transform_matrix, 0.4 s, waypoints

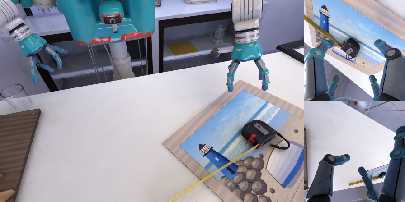R 365 -247 177, 15 38 -91, 35 84 41, 30, tips 0 -22 123, 96 0 109, 0 22 124, -96 0 109. L 629 368 173, 40 8 -91, -90 -16 -41, 110, tips 0 62 123, 61 0 123, 0 -61 123, -61 0 123. Camera 983 -11 532, -70 14 -71, 23 97 -4
right matrix: -0.924 0.350 0.153 0.365 0.382 0.843 0.379 -0.247 0.003 0.409 -0.913 0.177; gripper: 0.030; thumb: 0.000 -0.022 0.123; index: 0.096 0.000 0.109; middle: 0.000 0.022 0.124; ring: -0.096 0.000 0.109
left matrix: 0.181 -0.898 0.400 0.629 -0.983 -0.163 0.079 0.368 -0.006 -0.408 -0.913 0.173; gripper: 0.110; thumb: 0.000 0.062 0.123; index: 0.061 0.000 0.123; middle: 0.000 -0.061 0.123; ring: -0.061 0.000 0.123

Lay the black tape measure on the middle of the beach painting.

done
